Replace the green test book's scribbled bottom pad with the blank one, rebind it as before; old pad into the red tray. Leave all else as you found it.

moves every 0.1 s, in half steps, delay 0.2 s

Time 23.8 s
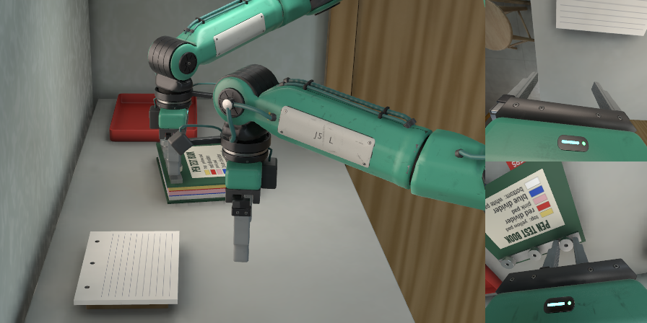C522 R473652602501600500511500401027e541573661 L504636507500600500505500600110e586592465

hold
hold
R502496502500550500510
R502496502500600500508
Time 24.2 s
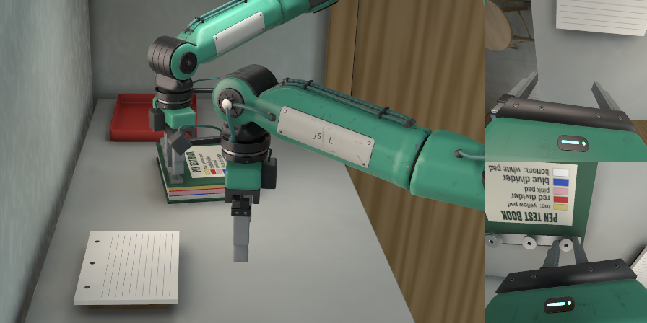C522 R473652602500600500541500409027e541572662 L504636507500600500505500600110e586592465

R502496500500618500500
R502498500500620500500e504508488
R504500502500620500500
R504498502500618500500
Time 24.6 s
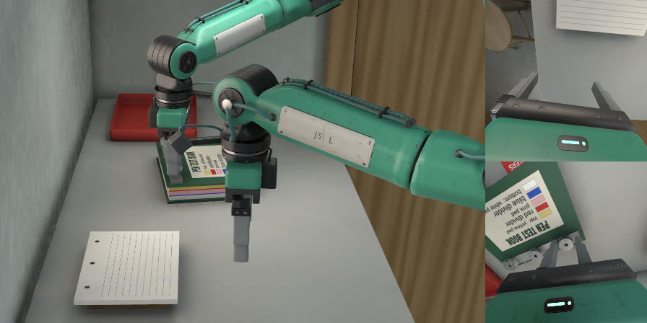C522 R473652602500600500495500400035e542574661 L504636507500600500505500600110e586592465

R504498502500618500500
R502498502500618500500
R502498502500618500500
R502498500500618500500e504508486
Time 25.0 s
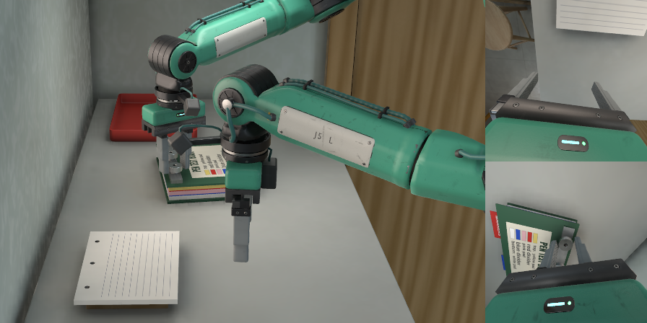C522 R473652602500600500412500452035e544577660 L504636507500600500505500600110e586592465

R504500500500620500500
R502498502500620500500
R504498502500618500500
R504498502500618500500
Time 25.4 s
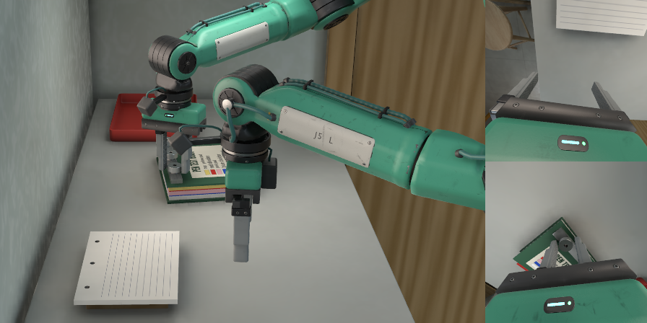C522 R473652601500600500408500539035e546580659 L504636507500600500505500600110e586592465

R504498502500618500500
R502498502500618500500e507508482
R502498502500618500500
R502498502500618500500
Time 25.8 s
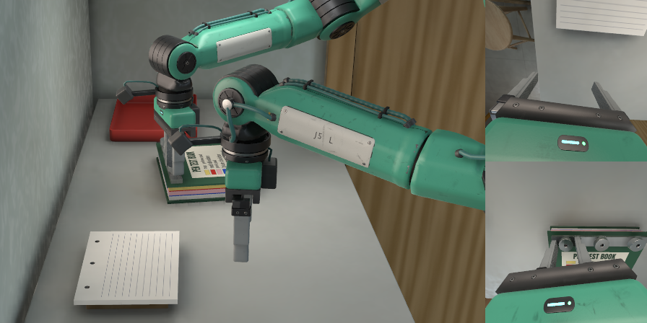C522 R473652601500600500473500596035e549585656 L504636507500600500505500600110e586592465

R504500502500620500500
R504498502500618500500
R504498502500618500500
R502498500500618502500e507508478
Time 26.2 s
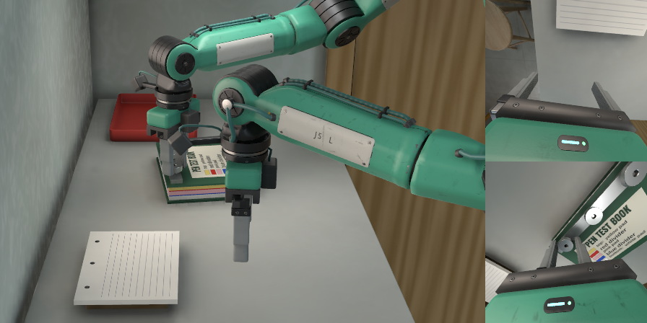C522 R473652601500600500559500581035e551588652 L504636507500600500505500600110e586592465

R502498500502620502500
R504498504502602500490
R504498502500518500500
R502498502498430500500
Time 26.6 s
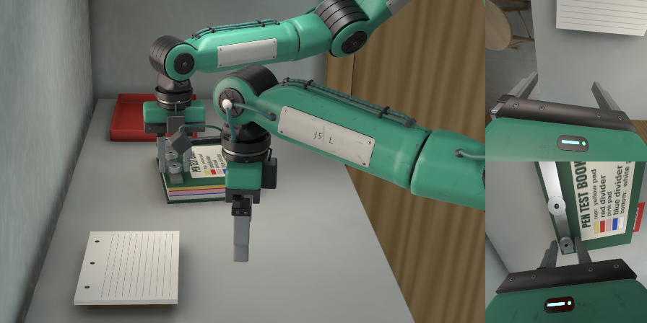C522 R473652601500600501600500504035e554591648 L504636507500600500505500600110e586592465

R502498502500388500496
R502496502500382502500e479480521
R502496502500382500500
R502496502500382500500
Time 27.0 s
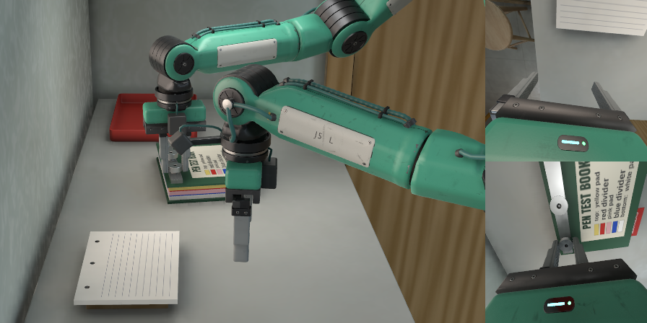C522 R473652601500600500595500532027e553590649 L504636507500600500505500600110e586592465

R502496502500382500500
R502496502500382500500
R502496502500380500500
R502496502500380500500e482476511
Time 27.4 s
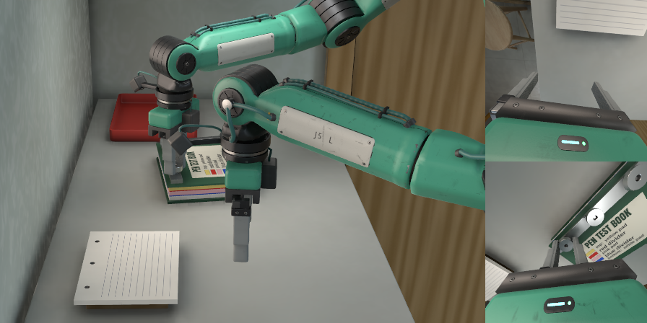C522 R473652601500600500544500590027e550587654 L504636507500600500505500600110e586592465

R502496502500380500500
R502496502500382500500
R502496502500382500500
R500496502500382500500
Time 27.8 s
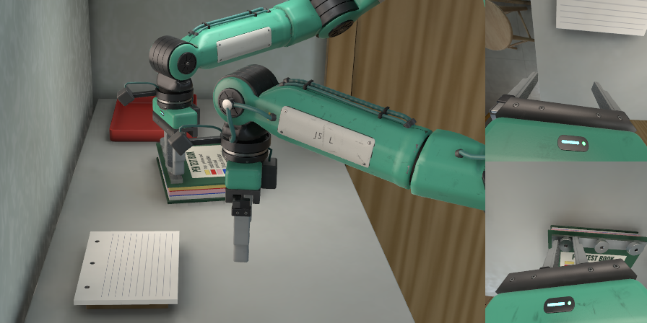C522 R473652601500600500447500585027e547583657 L504636507500600500505500600110e586592465

R500496502500382500500
R500496502500380500500e486474504
R500496502500380500500
R500496502500382500500
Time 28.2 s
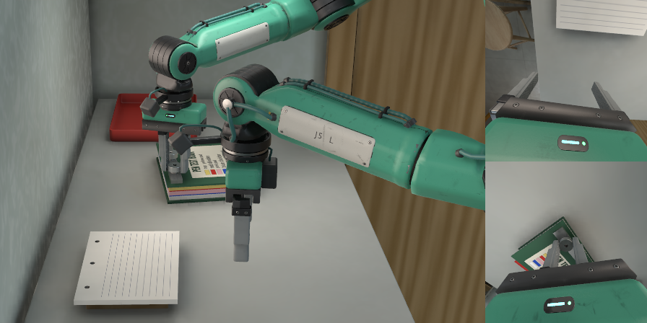C522 R473652601500600500403500523027e545580659 L504636507500600500505500600110e586592465

R500496502500380502500
R502494502500380502500
R500494502500382500500
R500494502500382500500
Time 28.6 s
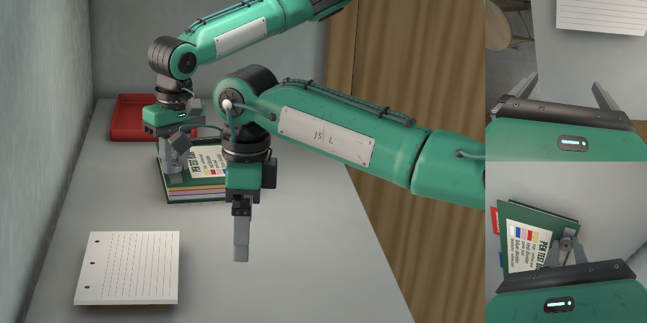C522 R473652601501600500429500429027e543576660 L504636507500600500505500600110e586592465

R502494500498382500500e490482498
R502494500498388500500
R502494500500430502500
R502496500500476502500
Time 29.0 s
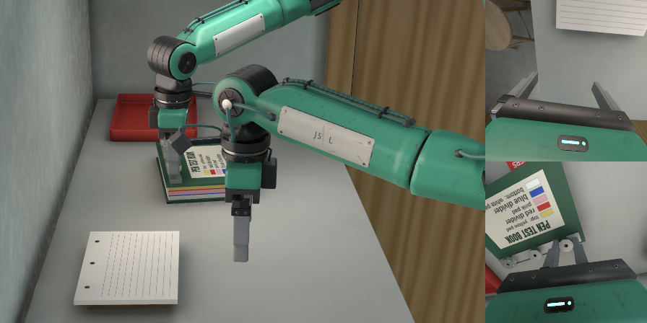C522 R473652602501600500510500401027e541573661 L504636507500600500505500600110e586592465

hold
hold
R502496502500550500510
R502496502500600500508
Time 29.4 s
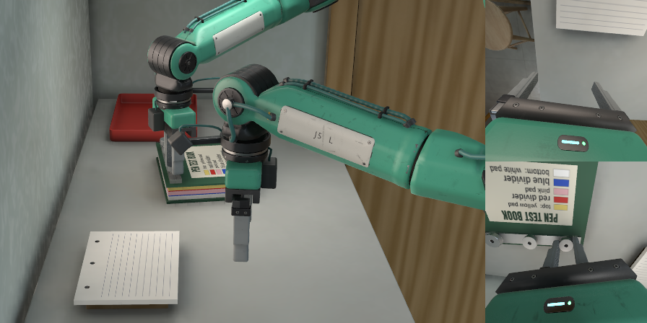C522 R473652602500600500541500409027e541572661 L504636507500600500505500600110e586592465

R504496502500618500500
R504498502500618502500e506510492
R504498502500618502500
R504500502500620500500
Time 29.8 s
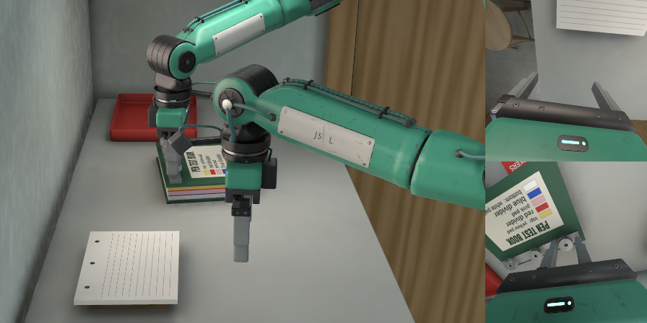C522 R473651601501600500483500401035e542574661 L504636507500600500505500600110e586592465

R504500502500620500500
R502498502500620500500e504510490
R502498500500618500500
R502496502500618500500
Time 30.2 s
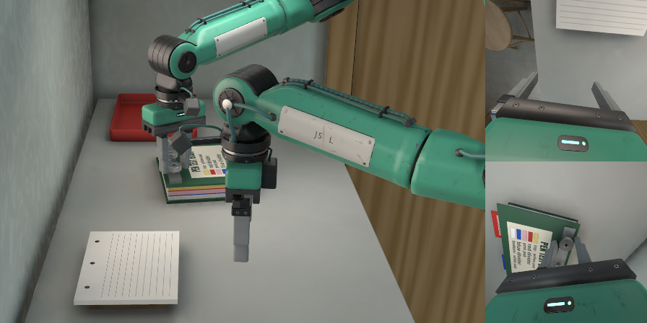C522 R473651602500600500412500452035e544577660 L504636507500600500505500600110e586592465

R504498502500618500500
R504500502500620500500
R504498502500620500500
R502498502500618500500
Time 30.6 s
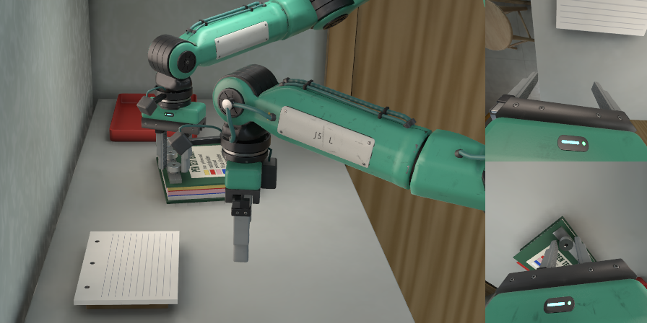C522 R473651602500600500408500538035e546580659 L504636507500600500505500600110e586592465

R502498502500618502500e506510484
R504498500500620502500
R504498502500618500500
R504498502500618500500
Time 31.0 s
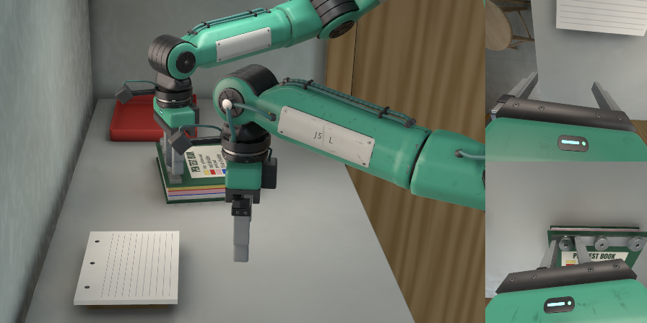C522 R473651602500600500473500596035e548584656 L504636507500600500505500600110e586592465

R502500502500618500500
R502498500500618500500e507508480
R504498502500618500500
R504498502500620502500
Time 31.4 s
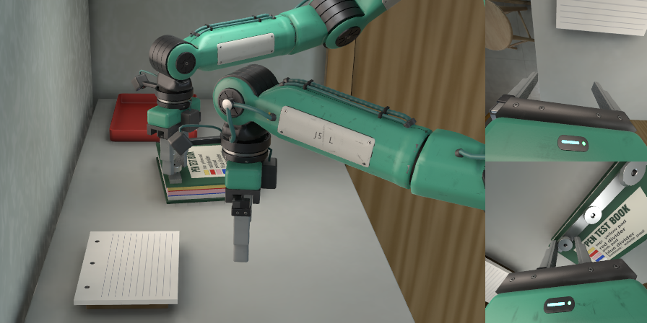C522 R473651602500600500549500587035e551588652 L504636507500600500505500600110e586592465

R502498502500620502500
R502498502500602500490
R502498502500518500500
R502498500500430500500e486484512
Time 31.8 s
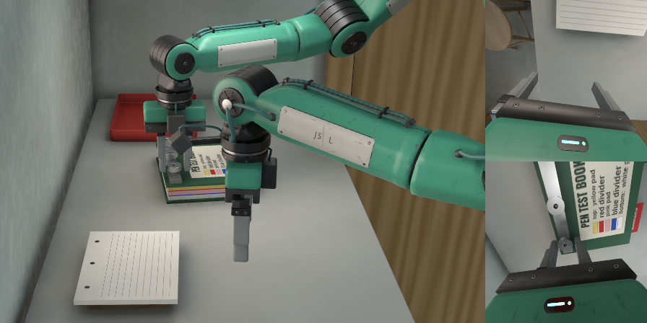C522 R473651602500600500600500504035e554591648 L504636507500600500505500600110e586592465

R502498502500388500496
R502498502500382500500
R502498502500382500500
R502498502500380500500e483478518
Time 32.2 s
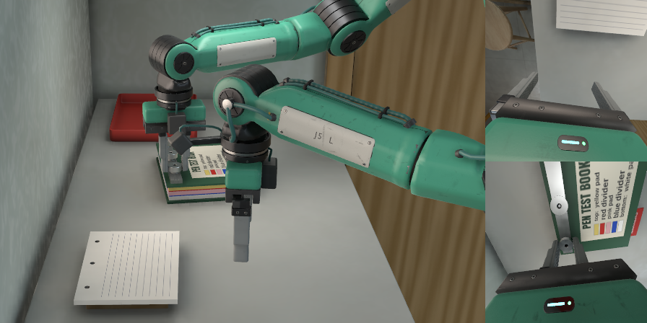C522 R473651601500600500595500532027e553590650 L504636507500600500505500600110e586592465

R502498502500380500500
R502498502500382500500
R502498502500382500500
R502498502500382500500
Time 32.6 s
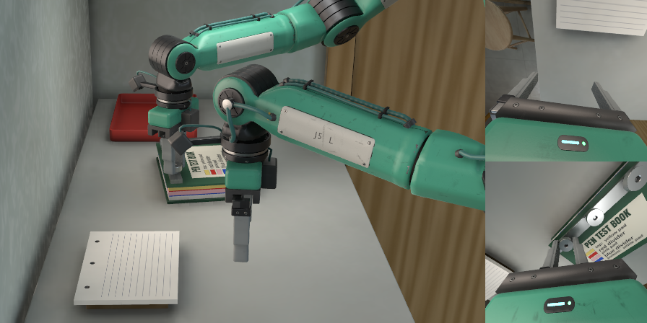C522 R473651601500600500533500594027e550586654 L504636507500600500505500600110e586592465

R502498502500382500500e486476510
R502496502500380500500
R502496504500380500500
R502496504500382500500
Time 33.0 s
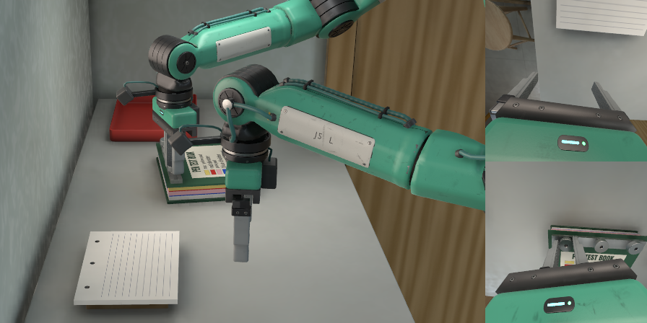C522 R473651601500600500457500590027e547582657 L504636507500600500505500600110e586592465

R502496504500382500500
R502496502500382500500
R502496502500382500500e486478502
R502496502500380500500
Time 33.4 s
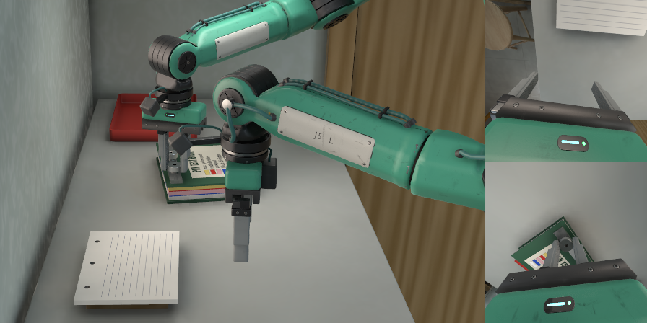C522 R473651601500600500401500511027e545579659 L504636507500600500505500600110e586592465

R502496502500382500500
R500496502500380502500
R500496502500380502500
R500496502500382500500
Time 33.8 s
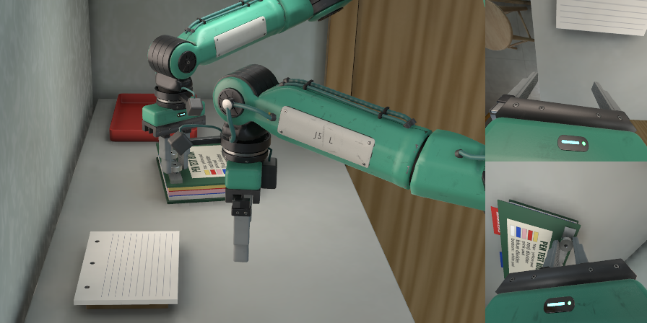C522 R473651601501600500421501438027e543575660 L504636507500600500505500600110e586592465

R500496502500382500500e492480498
R500496502500390502500
R500496502500432502500
R502496502500476500500
